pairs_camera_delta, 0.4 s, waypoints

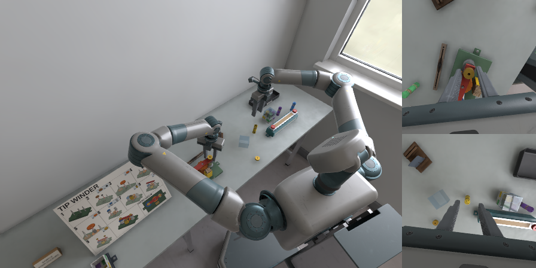R 338 -132 1276, 1 64 77, 78 -49 39, 48. L 49 126 1155, 1 64 77, 93 29 -25, 39. Base. Camera 1077, -1 -63 -77

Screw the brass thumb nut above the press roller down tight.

R: position x=+0 y=+0 z=+0 | L: position x=+0 y=+0 z=+0 rotation rx=-0.6 ry=-37.9 rz=-46.5 | base forward=+0 left=+0 turn_left=+0.0
